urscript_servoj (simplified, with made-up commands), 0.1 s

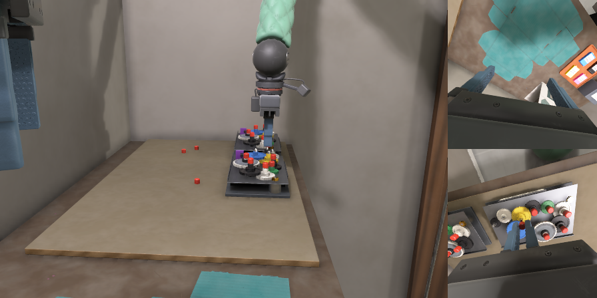R joints 5 112 -68 136 50 -32 78, 253 -579 911, 1 0 -100, 42 91 1, 13. L joints 79 28 -85 102 80 -92 74, 739 -13 1094, 0 0 -100, 0 100 0, 110. Torso joints 835. Base. Camera 693 297 1153, -33 -91 -26, -94 34 0
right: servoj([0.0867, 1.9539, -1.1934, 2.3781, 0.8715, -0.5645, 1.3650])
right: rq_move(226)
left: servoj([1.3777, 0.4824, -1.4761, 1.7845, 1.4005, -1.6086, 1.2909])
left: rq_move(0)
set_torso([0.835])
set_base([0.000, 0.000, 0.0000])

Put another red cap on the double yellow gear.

right: servoj([0.0861, 1.9446, -1.2019, 2.3731, 0.8570, -0.5659, 1.3730])
right: rq_move(255)
set_base([0.000, 0.000, -0.0001])
